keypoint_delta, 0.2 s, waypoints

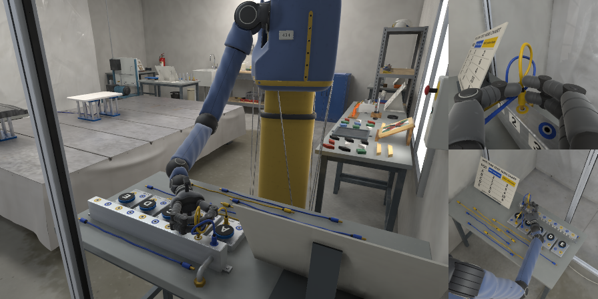R -75 483 707, 32 0 -95, -95 5 -32, 2, tips 0 -14 158, 15 7 161, -15 14 160. Base. Camera 605, 0 34 94, 100 0 0

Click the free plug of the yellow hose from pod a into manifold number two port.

R499504500496500499505499502t500503498i500498498m500497499
